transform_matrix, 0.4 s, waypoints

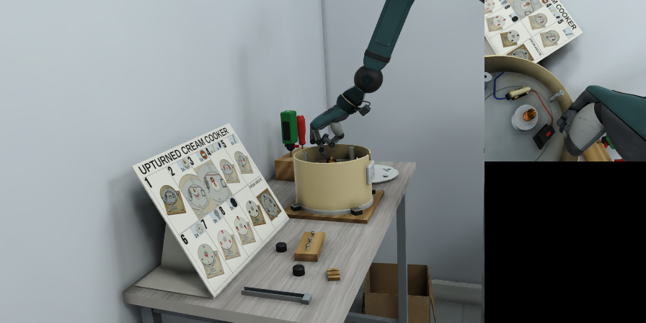R 176 -526 143, -8 -11 -99, 33 -94 8, 0, tips 21 44 80, 17 48 125, 6 44 75. Base. Camera 1490 23 499, -82 -52 -25, -51 86 -10
matrix: 0.939 0.332 -0.084 0.176 0.322 -0.940 -0.111 -0.526 -0.116 0.077 -0.990 0.143; gripper: 0.000; thumb: 0.021 0.044 0.080; index: 0.017 0.048 0.125; middle: 0.006 0.044 0.075
base: 0.000 0.000 0.000

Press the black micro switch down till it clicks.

matrix: 0.939 0.332 -0.084 0.176 0.323 -0.940 -0.112 -0.524 -0.116 0.078 -0.990 0.128; index: 0.017 0.049 0.125; middle: 0.006 0.043 0.075
base: 0.000 0.000 0.001
